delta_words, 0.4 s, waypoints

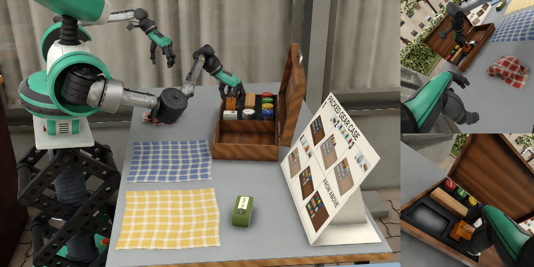R 100 779 1778, 0 100 0, 99 0 -12, 33, tips 15 22 124, 23 70 125, 6 70 125, -10 43 56, -22 42 51. L -186 703 2028, 0 100 -1, -85 0 52, 70, tips 15 -4 124, 24 -89 126, 7 -89 125, -10 -40 66, -22 -39 59. Base. Camera 1702, -1 46 89, 100 3 0

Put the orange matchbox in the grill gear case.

R down 7 near 1 close 15t501516496i499491498m499491497r500500500l501500501 L right 0 open 1t500500500i500500500m500500500r500500500l500500500 B500500500
